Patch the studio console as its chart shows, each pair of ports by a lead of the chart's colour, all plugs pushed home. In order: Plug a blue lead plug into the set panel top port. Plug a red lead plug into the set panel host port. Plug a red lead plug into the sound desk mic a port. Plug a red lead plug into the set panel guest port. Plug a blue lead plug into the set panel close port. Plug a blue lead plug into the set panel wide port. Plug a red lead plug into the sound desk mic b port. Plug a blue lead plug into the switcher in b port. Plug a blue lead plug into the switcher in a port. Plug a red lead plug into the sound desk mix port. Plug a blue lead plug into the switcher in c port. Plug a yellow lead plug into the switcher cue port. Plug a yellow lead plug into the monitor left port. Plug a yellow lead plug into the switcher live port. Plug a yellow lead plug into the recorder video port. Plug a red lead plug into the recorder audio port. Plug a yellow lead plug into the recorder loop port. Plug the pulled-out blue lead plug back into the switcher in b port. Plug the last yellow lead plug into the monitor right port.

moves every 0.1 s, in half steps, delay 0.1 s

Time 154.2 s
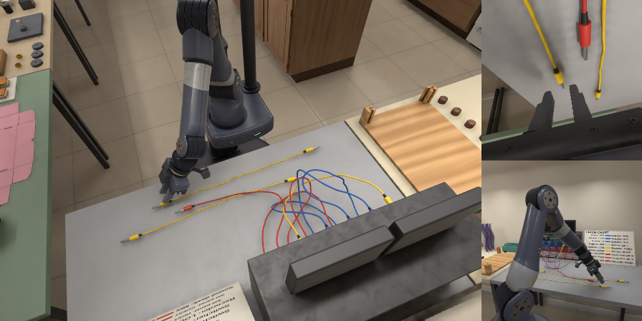C555 R420712368447582477541501409026e462603440

hold
R495518498500502500500
R489536496500506500500
R489540496
R492532497
R495522498
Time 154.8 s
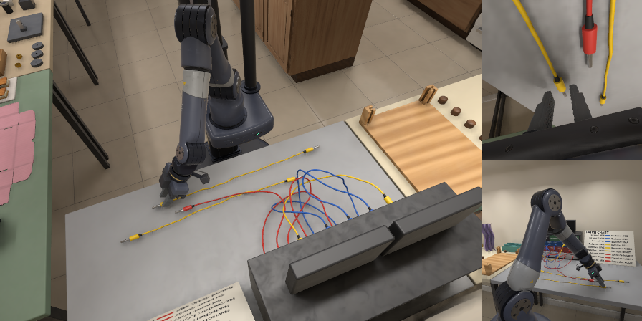C555 R418719367447582479538501408026e460606433

R497514499
R498506501
R498500501500502500500
R498500501500502500473
hold
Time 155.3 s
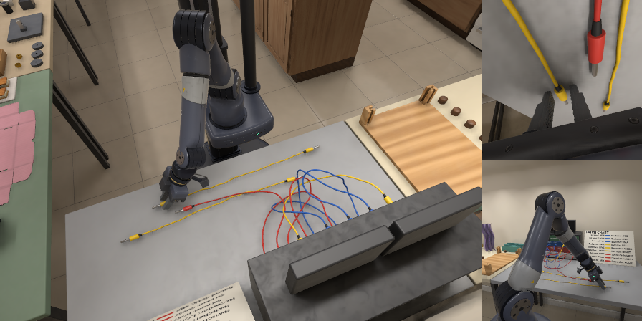C555 R418722367447582479537501407026e459607431

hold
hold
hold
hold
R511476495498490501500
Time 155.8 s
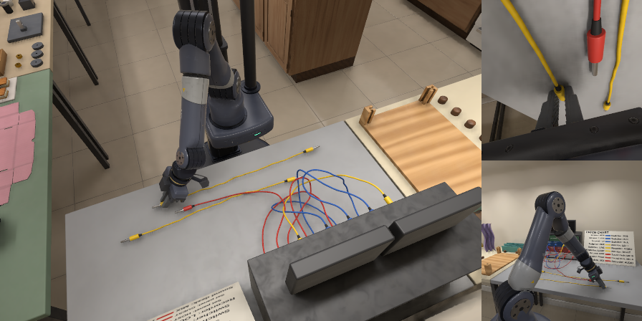C555 R418722367447582479537501407012e459607431

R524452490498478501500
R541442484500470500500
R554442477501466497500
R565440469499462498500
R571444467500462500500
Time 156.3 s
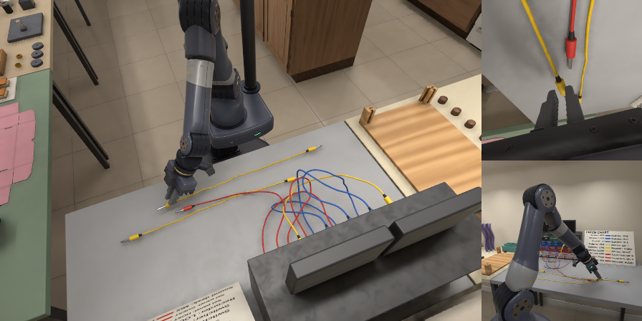C555 R430707361455582464562500422007e464601444

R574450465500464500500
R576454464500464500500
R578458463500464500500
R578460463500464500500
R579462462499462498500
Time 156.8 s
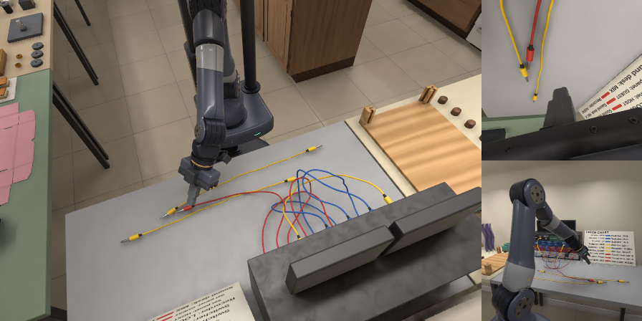C555 R451695352469582451585501447000e468599451

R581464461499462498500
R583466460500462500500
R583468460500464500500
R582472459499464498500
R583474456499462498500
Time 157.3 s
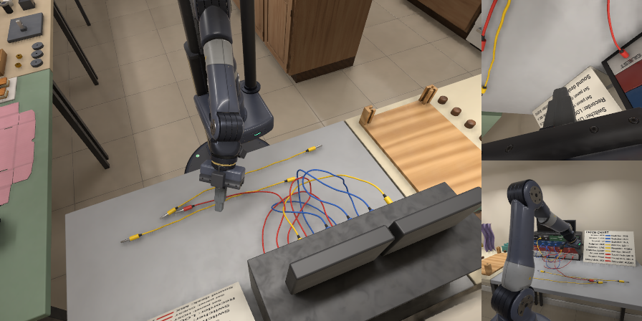C555 R474686341488582444598500480000e471600449

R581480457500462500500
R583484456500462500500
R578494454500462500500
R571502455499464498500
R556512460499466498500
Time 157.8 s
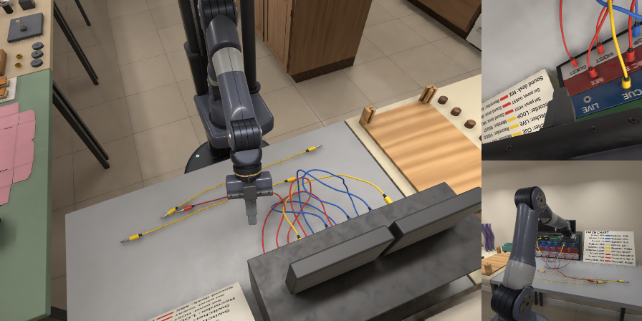C555 R496683328508582443599500515000e475603439

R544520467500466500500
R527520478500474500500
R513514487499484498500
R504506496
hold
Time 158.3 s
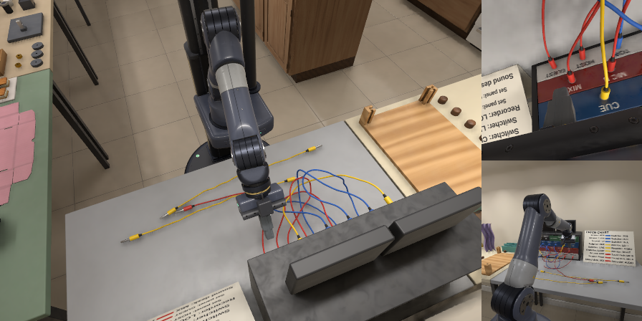C555 R503688323520582446594500534000e476607432

R498500501500500500500
hold
R498496505500498500526
R502482526500492500500
R507468550500486500500
R515472569500476500500
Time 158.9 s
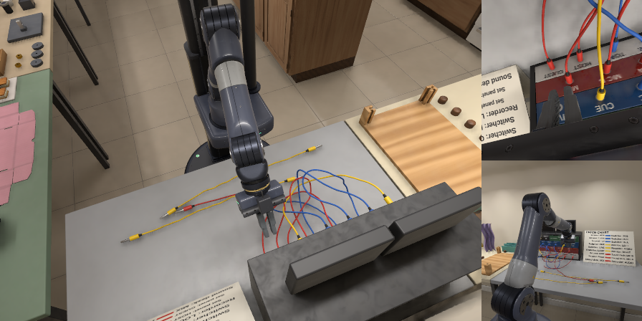C555 R504684328523582447592500540019e475605436

R524484578500468500500
R529496579500466500500
R533504579500464500500
R536510580500464500500
R538512579502464499500
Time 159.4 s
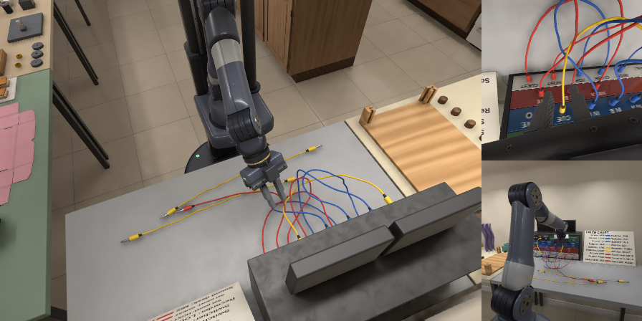C555 R512684349538582457575501566026e473599450

R538516579502462499500
R534518577500464500500
R536522576500464500500
R537522578500462500500
R536524576502462499500
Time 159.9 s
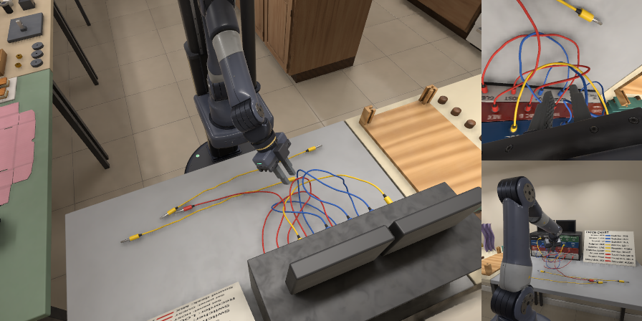C555 R522689371550582472547501588026e473598458

R538524575502464499500
R538528575500464500500
R537528573500464500500
R535528574502464499500
R535530574502464499500
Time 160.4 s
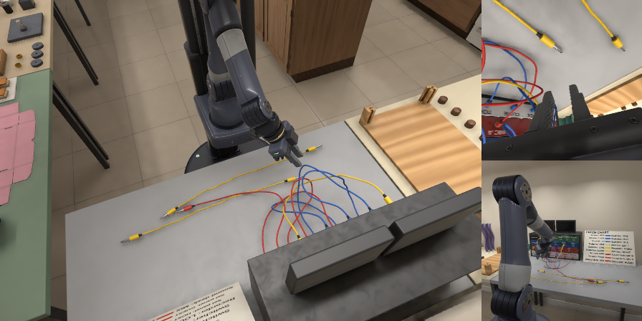C555 R533696391557582492515500599026e474597460

R536532571500464500500
R536534571500462500500
R534534568500464500500
R533534566500464500500
R529534557500464500500
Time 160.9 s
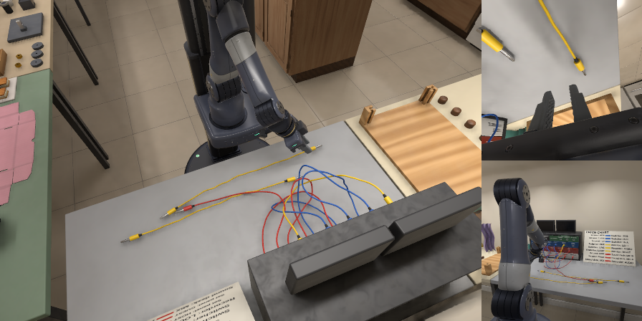C555 R542706411556582511480501598026e478598457

R523532546502466499500
R513524529502476499500
R506518517500484500500
R502508508500490500500
hold
